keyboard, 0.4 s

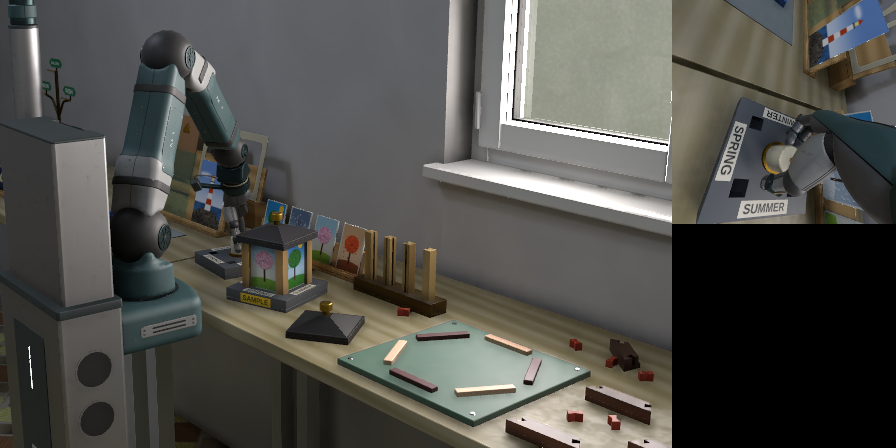R -217 665 2223, 16 93 -32, -5 33 94, 40, tips 17 15 125, 23 69 98, 5 71 103. Base. Camera 710, 0 26 96, 100 -1 0

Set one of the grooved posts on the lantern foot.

> a1 r6 w1 x1 thumb 0 2 0
